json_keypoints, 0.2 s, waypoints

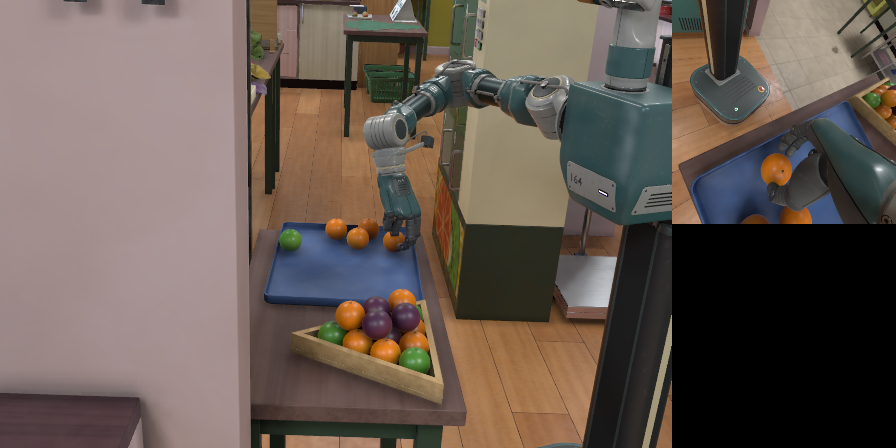R 332 -288 807, 4 -30 -95, -17 94 -31, 44, tips 15 17 124, 24 76 125, 6 76 125, -10 40 66, -22 40 59. Camera 973 1044 1419, -33 -87 -37, -94 34 3
{"arm": {"points": [326.9, -251.5, 921.2, 337.3, -318.2, 817.0, 326.6, -258.1, 797.2], "thumb": [15.0, 16.8, 124.2], "index": [24.2, 76.1, 125.4], "middle": [6.4, 76.0, 125.4], "ring": [-9.8, 40.1, 65.9], "little": [-21.7, 39.5, 59.2]}}

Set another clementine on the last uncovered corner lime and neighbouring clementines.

{"arm": {"points": [327.1, -252.1, 917.1, 337.8, -315.4, 811.9, 328.5, -262.8, 794.3], "thumb": [14.9, 19.8, 124.2], "index": [24.2, 71.0, 125.4], "middle": [6.4, 70.8, 125.4], "ring": [-9.9, 40.0, 65.9], "little": [-21.4, 39.5, 58.6]}}
